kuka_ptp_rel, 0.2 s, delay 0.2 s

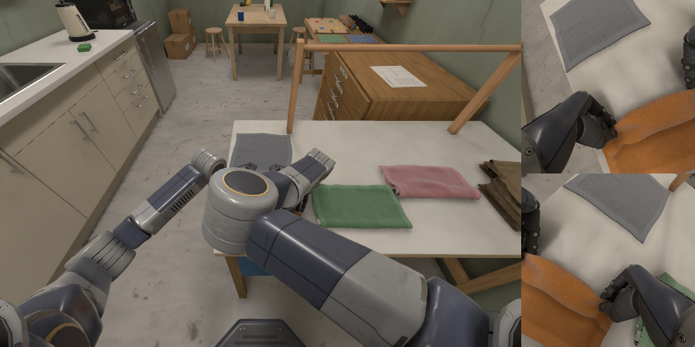R joints -49 88 115 84 -78 -62 -36, 478 -95 816, -47 16 -87, 88 0 -47, 4, tips 15 31 125, 21 50 125, 5 50 125, -13 47 122, -28 49 109. L joints 29 49 -68 82 44 -89 46, 486 84 815, -46 -16 -88, -89 0 46, 4, tips 15 -31 125, 22 -50 125, 5 -49 125, -12 -47 122, -28 -49 109. Torso joints 559. Base. Head 0 48. Camera 111 1 1419, 67 0 -74, 0 -100 0

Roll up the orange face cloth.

R: PTP_REL {A1 -0.83, A2 0.52, A3 -0.16, A4 1.64, A5 1.37, A6 0.79, A7 -1.40}
R: GRIP(0.0)
L: PTP_REL {A1 0.50, A2 -0.16, A3 -0.21, A4 1.43, A5 -0.90, A6 0.02, A7 0.49}
L: GRIP(0.0)
